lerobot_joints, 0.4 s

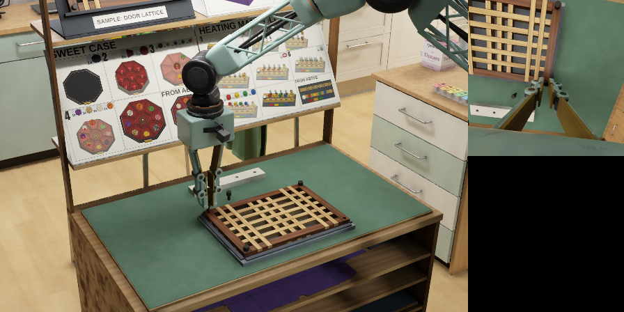R joints -44 50 76 0 54 44, 702 645 83, 0 0 -100, 0 100 0, 12. Torso joints 87. Base. Camera -620 1306 950, 78 -43 -45, -49 -87 0
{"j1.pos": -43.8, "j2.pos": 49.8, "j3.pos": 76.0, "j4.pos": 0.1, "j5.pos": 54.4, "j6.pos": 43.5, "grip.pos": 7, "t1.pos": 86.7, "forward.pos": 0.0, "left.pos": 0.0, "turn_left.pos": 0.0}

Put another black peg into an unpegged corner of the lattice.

{"j1.pos": -43.8, "j2.pos": 50.5, "j3.pos": 76.5, "j4.pos": 0.1, "j5.pos": 53.2, "j6.pos": 43.5, "grip.pos": 0, "t1.pos": 86.7, "forward.pos": 0.0, "left.pos": 0.0, "turn_left.pos": 0.0}
